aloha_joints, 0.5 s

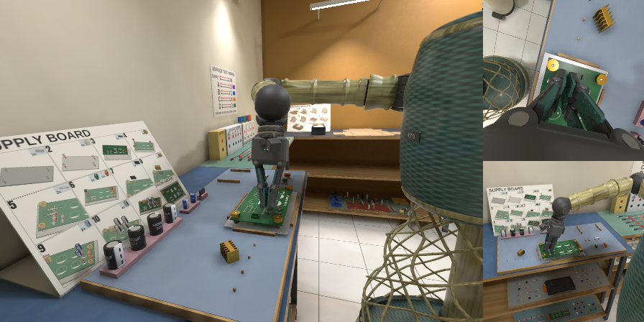R joints 95 23 83 115 -92 -69 17, 605 146 78, 7 25 -96, 97 -26 1, 5. Torso joints 561. Base. Camera 626 648 300, 7 -97 -24, -100 -6 -5
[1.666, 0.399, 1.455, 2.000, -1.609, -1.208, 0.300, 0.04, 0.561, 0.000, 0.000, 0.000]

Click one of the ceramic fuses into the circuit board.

[1.662, 0.399, 1.451, 1.995, -1.605, -1.205, 0.295, 0.00, 0.561, 0.000, 0.000, 0.000]
